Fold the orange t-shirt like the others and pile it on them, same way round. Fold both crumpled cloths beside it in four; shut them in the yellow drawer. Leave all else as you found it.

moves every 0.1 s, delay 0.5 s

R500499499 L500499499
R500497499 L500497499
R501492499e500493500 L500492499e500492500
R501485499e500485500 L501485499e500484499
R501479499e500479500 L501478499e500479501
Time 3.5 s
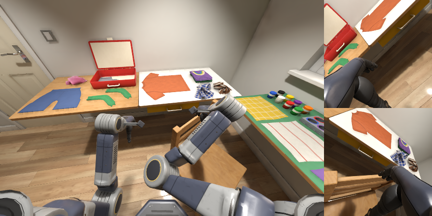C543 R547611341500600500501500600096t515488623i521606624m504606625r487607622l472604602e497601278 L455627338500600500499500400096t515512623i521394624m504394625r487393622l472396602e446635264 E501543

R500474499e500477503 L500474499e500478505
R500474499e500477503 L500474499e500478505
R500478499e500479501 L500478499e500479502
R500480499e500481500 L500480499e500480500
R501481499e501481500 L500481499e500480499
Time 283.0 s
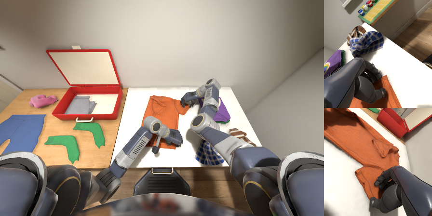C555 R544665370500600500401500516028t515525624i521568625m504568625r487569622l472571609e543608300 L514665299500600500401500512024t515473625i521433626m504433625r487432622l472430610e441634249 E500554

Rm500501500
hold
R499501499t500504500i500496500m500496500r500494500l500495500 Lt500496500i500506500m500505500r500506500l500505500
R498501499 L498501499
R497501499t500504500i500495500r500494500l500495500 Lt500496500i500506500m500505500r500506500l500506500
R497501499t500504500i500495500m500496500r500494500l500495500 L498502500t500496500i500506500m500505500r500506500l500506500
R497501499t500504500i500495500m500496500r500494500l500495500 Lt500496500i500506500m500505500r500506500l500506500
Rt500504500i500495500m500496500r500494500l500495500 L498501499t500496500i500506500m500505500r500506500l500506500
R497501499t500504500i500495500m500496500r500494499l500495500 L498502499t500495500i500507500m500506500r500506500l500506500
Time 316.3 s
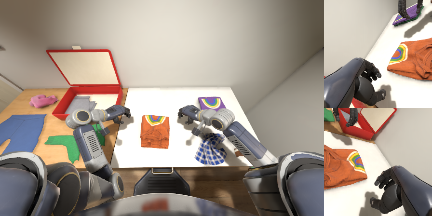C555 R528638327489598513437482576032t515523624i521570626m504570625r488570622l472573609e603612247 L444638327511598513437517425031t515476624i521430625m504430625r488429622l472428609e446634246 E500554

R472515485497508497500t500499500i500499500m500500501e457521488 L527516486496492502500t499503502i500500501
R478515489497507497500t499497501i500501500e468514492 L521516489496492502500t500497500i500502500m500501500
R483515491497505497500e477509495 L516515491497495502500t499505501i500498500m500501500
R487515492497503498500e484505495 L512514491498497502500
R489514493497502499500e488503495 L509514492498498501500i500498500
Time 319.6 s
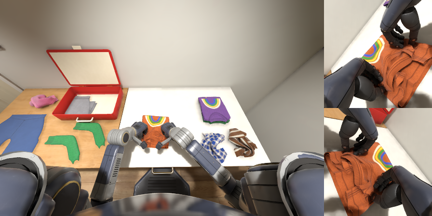C555 R503663313500600500454500589011t515534625i521560626m504561625r488558622l472558610e571631239 L468663314500600500454500411009t515467625i521443626m504443626r488442622l472440609e443630218 E500554

Rt500503499i500493499m500494500l500499500 Lt502482494i498510496m500504498
Ri499497499m500493499 Lt504468486i497517492m501508495
Rt499506498i499496498m500496498 Lt506457477i496523488m501510493
Rt501520493i498490496m501495496 Lt506459478
Rt503533486i498482493m501492495 Li496524488
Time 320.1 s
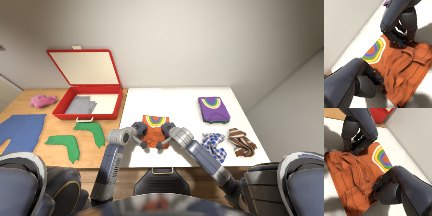C555 R503663313500600500454500589001t515539626i522555626m504555626r487550622l472549609e571631239 L468663314500600500454500411000t514464626i522448626m504450626r488451622l472447609e443630218 E500554

Rt505543477i498476489m501488493 Lm500506497
hold
Rt504543477
Ri497476488
hold
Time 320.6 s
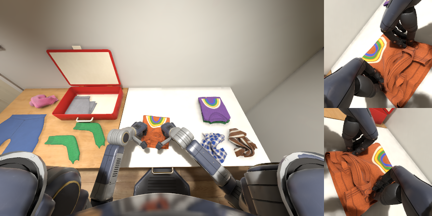C555 R503663313500600500454500589000t515538626i521553626m504553626r487547622l472549609e571631239 L468663314500600500454500411000t514459624i523448626m505455623r488453622l472451609e443630218 E500554

hold
Ri497475488
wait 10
R501496497502501501500 L499496497502500499500
R501492495504501502500 L499492495503500498500
R501491494504500502500 L500490495504499498500
R500490494504500502500 L500489495504500498500
R500489495504500502500 L499489494504500498500
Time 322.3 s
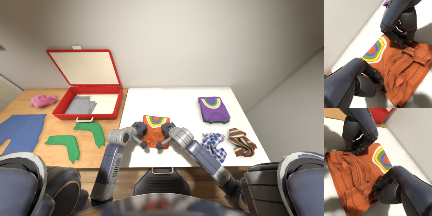C555 R503663313500600500454500589000t515539626i522553627m503553626r488547622l472549609e571631239 L468663314500600500454500411000t515459624i522448626m507454624r488453622l472451609e443630218 E500554

R500490495504500502500 L499491494504500498500e504494488
R499494496 L500494497503500499500
R500498498
hold
hold
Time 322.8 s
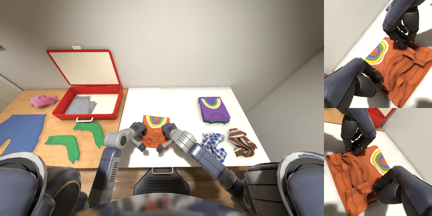C555 R503659311497600506455494589000t516539626i522554627m503553626r488547622l472549609e577629239 L468659313503600505455506411000t515459624i522448626m507454624r488453622l472451609e443628214 E500554

hold
hold
R500499499 L500499498
L500499497
R500499499 L500500498
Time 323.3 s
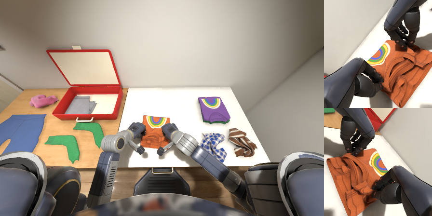C555 R503656310495599509455490589000t516539626i522554627m503553626r488547622l472549609e580628238 L468656312505599509455511411000t515459624i522448626m507454624r488453622l472451609e444626210 E500554

hold
hold
hold
hold
hold
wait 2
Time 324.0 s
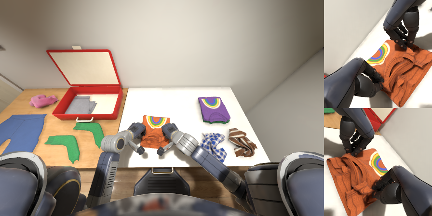C555 R503656310495599509455490589000t516539626i522554627m503553626r488547622l472549609e580628238 L468656311505599509455510411000t515459624i522448626m507454624r488453622l472451609e444626210 E500554

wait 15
R500500489502500501500 L500500489502500499500
R500500479504500502500 L500500480503500498500
R500500477505500502500e526486500 L500500477504500498500
R500501480504500502500 L500501480504500498500
R499504484503500502500 L500504484504500498500
R499506487502500501500 L500505487
R499508489502500501500 L501508489502500499500
R500509491 L501508491502500499500
R500506494 L500506494
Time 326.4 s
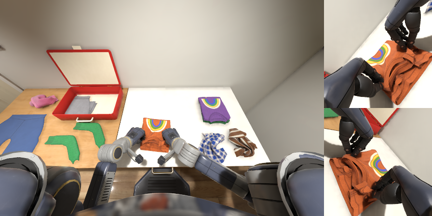C555 R503657303493599515455484588000t516540626i522554627m503553626r488547622l472549609e587624238 L468657304507599514455516412000t515459624i522448626m507454624r488453622l472451609e443620201 E500554

hold
hold
hold
hold
R500502500 L500502500
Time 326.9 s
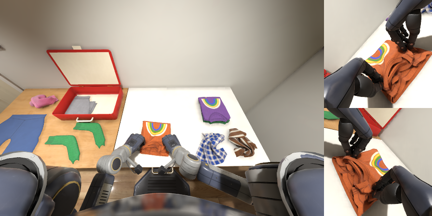C555 R503660297491598518456480587000t516540626i522554627m503553626r488547622l472549609e593620237 L468660298509598518456520413000t515459624i522448626m507454624r488453622l472451609e441612191 E500554

R500504500501500500500 L500504499
L500503499
hold
hold
hold
R500500498t504538480i497477489m502489494r500502500l500502500 L499500499t505466482i497522490m498505497r499499500l500499500
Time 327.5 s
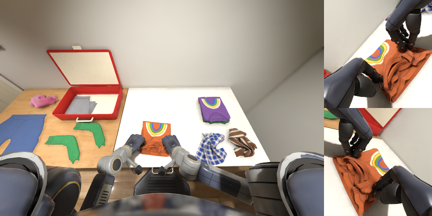C555 R503661297491598518456480587000t516540626i522554627m503553626r488547622l472549609e593620237 L469661298509598518456521413000t515459624i522448626m507454624r488453622l472451609e441612191 E500554

R501500497t502520491i499493497m501499498r500508500l498508501 L498500498t503484492i498508496m497494500r499492500l499493501
R501500497t500495498i499508499m500512500r499518501l499517501 L498500496t501507499i499491499m499483502r499483500l499482501
R501500497t499484499i499515499m500512499r500518500l500519501 L498500496t501519501i500484500m500475504r499480500l500480500
R502500496t499480499i499515498m500515499l501513500 L498500497t501522501i500482499m499481502r501486500l501486499
R502500496t499485500i500512499r501509499l501507499 L499500497t500520501i500485499m499487500r501491500
R501500496t500495500i500504500m500504500l501504499 L499500496t500506500i500494499m499496499l501496499
R501500496 L498500496t500499500i500501500m500499500
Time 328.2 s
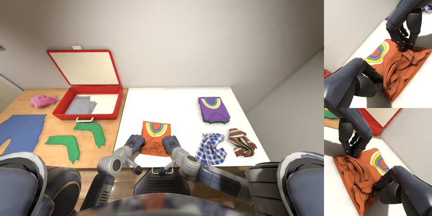C555 R503662296491598519456479587000t516540625i522554627m504554626r488549622l472551609e594620236 L468662297509598518456520413000t514458624i521447626m505453623r487451622l472449610e440612190 E500554

R502499496l500502500 L498499496m500502500
R502499496 L498499496t500493499i500501500r500503500l500502500
R502500496 L498500495t501489498i500502499m500503499r500504500l500503500
R502500495 L497500495t501488498i500503499m500503499
R502499495 L497500495t500493499l500502500
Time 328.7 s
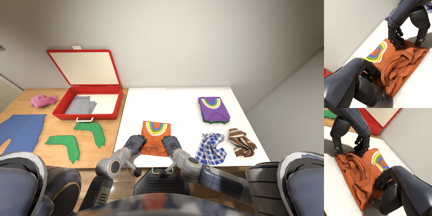C555 R504662295491598519456479587033t515523624i521571625m504571625r488569621l472570609e595619236 L467662296509598518456520413037t515480624i521427625m504428625r488430622l472430609e439610189 E500554

R502499495 L498500495t499508502i500500501m500499501r500497500l500497500
R502500495 L498499495m500498501
R502500495 L497499495
hold
R501500499 Lt500501500
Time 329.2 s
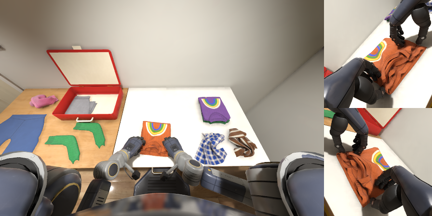C555 R505662292491598519456479587032t515523624i521570625m504570625r488571621l472572609e597617235 L466662293509598518456521413022t516468623i521430625m504431625r488433622l473430609e438607187 E500554

Re502499504
hold
hold
R502496500499494499500t500495500i500504500m500505500r500505500l500505500 L497496500499505500500t500504500i500498500m500496500r500496500l500497500
R505492500498489498500t500490500i500510500m500510500r500510500l500509500 L495492501498511501500t500511500i499489500m500489500r500489500l500492500
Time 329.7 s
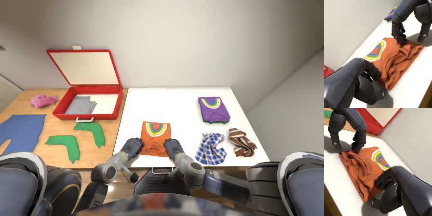C555 R506661290491598519456479587032t515523624i521570625m504570625r488571621l472572609e598616234 L465661291509598518456521413031t515476625i521430626m504431626r488430622l473428609e436605185 E500554

R506490500498488498500l500509500 L494491501498513502500i499489500
R506491500498488498500m500506500l500506500 L494491502498513503500i500493500l500494500e485511513
R506491500497487498500e514486513 L494491501498512502500l500496500
R506491500497487498500e512487510 L495490501498512502500
R506491500498488498500e511488509 L495491501498513502500
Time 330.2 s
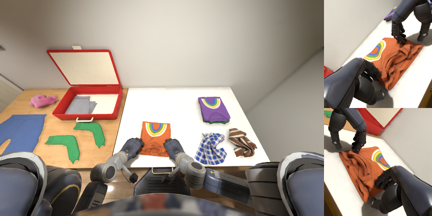C555 R507661290491598518453480586033t515523624i521571625m504571625r488572621l472573609e600615236 L464661291510598517453520414032t515476625i521429626m504430626r488429622l473427609e434605186 E500554

R505491500498488498500e510487511 L494491501498513502500
R505491499498487498500e510486513 L494491501497512502500
R505491499498487498500e510485514 L495491501497512502500
R506491500497488498500e509485515 L495491501498512503500
R506491500498489498500e508485515 L495491501498511502500
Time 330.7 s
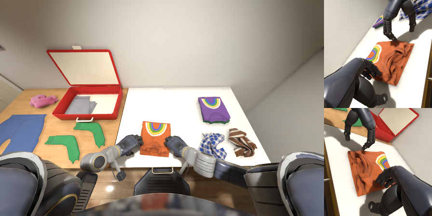C555 R510656290491599511433486573052t515514624i521580625m504580625r488580621l472583609e607607242 L461656292509599511433515427052t515487625i521419626m504420626r488419622l473418609e425611193 E500554

R503495499499493499500e505490510 L496495500499507501500
Re501497504
hold
hold
R495502502500496501500t500505500i500496500m500496500r500496500l500497500e497504503 L505502503500505499500t500495500i500504500m500505500r500505500l500505500
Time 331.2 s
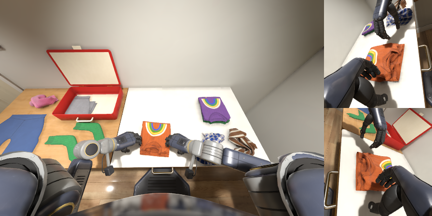C555 R513651290493600505417492555052t515514624i521580625m504580625r488580621l472583609e613599249 L458651292507600505417509445052t515487625i521419626m504420626r488419622l473417609e422618204 E500554

R491505505500492501500t500506500i500495500m500495500r500495500l500490500e494508507 L510506506500510499500t500494500i500510500l500506500
R489507506501491502500i500495500e493509508 L512508507500512498500i500505500m500505500r500505500l500506500
R490508506501491502500t500504500i500495500m500495500r500495500l500496500e493508508 L511507507501511498500t500495500i500506500m500505500r500506500l500506500
R491507505501491502500t500503500i500495500m500495500r500495500l500498500e493508507 L510506505501511498500t500496500m500505500
R492506504501491502500t500503500i500496500e494507506 L508507504501511499500t500499500i500502500m500501500
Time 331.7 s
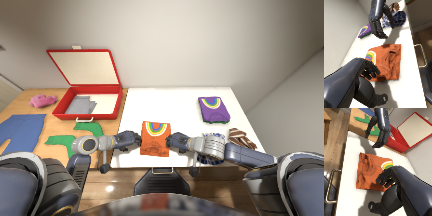C555 R514649290494600504414493550052t515514624i521580625m504580625r488580621l472583609e614597252 L457650292506600504414507450052t515487625i521419626m504420626r488419622l473417609e422621207 E500554

R493507503501491502500t500499500i500499500m500501500e494506505 L507507504501511498500t501494499i500505499m500502499
R494507502501491502500t500507499i500496499m500499500e494507502 L506507503501511498500t500498500i500501500m500501500
R496507501501491502500t500502500i500499500e494508499 L504507502500512498500t500495499i500503499m500502499
R498507500500492501500t500505500i500497500e495508497 L502506501500511499500t500501500i500498500m500501500
R500507500500495501500t500498500i500501500m500501500e495507495 L501506500501506499500t500501500
